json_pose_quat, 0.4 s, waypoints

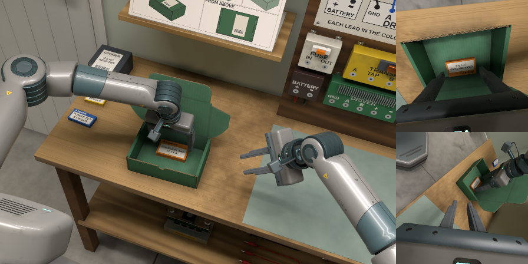R 595 -243 938, 21 58 -79, 66 51 55, 30. L 676 1 815, 21 2 -98, -6 100 0, 102. Base. Camera -79 -297 1869, 61 18 -78, 34 -94 5
{"right": {"position": [0.595, -0.243, 0.938], "rotation": [0.020, -0.375, -0.867, -0.326], "gripper": 0.030}, "left": {"position": [0.676, 0.001, 0.815], "rotation": [0.104, -0.030, 0.994, 0.005], "gripper": 0.102}, "base": [0.000, 0.000, 0.000]}

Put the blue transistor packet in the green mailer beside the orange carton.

{"left": {"position": [0.663, 0.072, 0.865], "rotation": [0.104, -0.017, 0.994, 0.005]}}
